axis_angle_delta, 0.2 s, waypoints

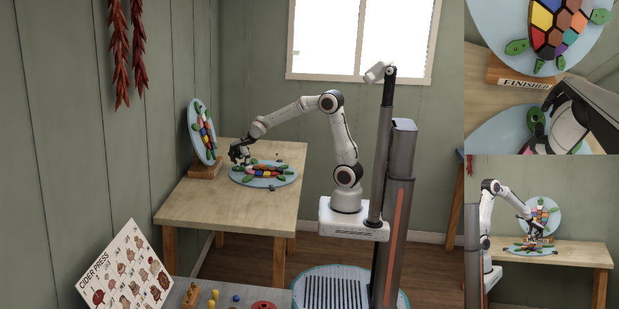R 634 -238 46, 0 0 -100, 81 -59 0, 15, tips 25 40 154, 25 93 156, 9 62 102, -14 57 90, -30 55 80. Base. Camera 212 2207 1032, 17 -92 -35, -98 -19 1

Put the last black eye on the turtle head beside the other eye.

position: -2.2 -3.5 1.0; rotation: 0.00 0.05 -1.00 1.0; gripper: 1.6; thumb: 0.0 0.0 0.0; index: 0.0 0.0 0.0; middle: 0.0 0.0 0.3; ring: 0.0 0.0 0.3; little: 0.0 0.1 0.4
base: 0.0 0.0 0.0
